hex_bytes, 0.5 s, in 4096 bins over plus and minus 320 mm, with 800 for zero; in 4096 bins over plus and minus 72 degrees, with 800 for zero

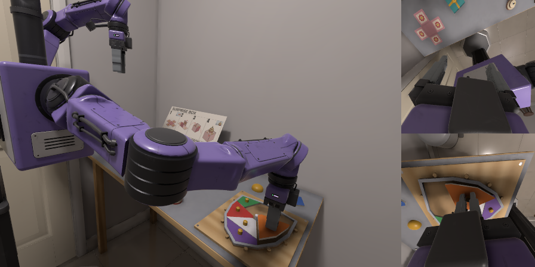R 228 348 437, 0 100 0, -56 0 -83, 12. L -314 -42 741, 0 100 0, 26 0 -97, 94. Base. Camera 399, 2 24 97, 100 -8 0

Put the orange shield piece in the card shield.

7F98038578007FF80EFFF800800800800800800000800800800
